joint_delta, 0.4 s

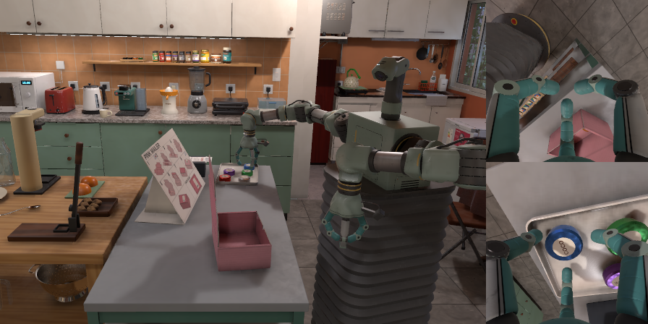R joints 59 91 -74 63 -110 92 94, 289 -741 35, 0 0 -100, 87 50 0, 76, tips 0 -47 146, 40 23 146, -40 23 147. L joints 128 64 -125 133 -108 95 93, 349 302 151, 0 0 -100, 53 85 0, 23, tips 0 20 133, 17 -10 133, -17 -10 133. Torso joints 392. Base. Camera 895 1152 693, -28 -91 -31, -96 28 2

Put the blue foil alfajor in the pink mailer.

R483498484495531464507501t500500500i500500500m499500500 L500500500500500500500501t500501500i501500500m500500500 B500500500
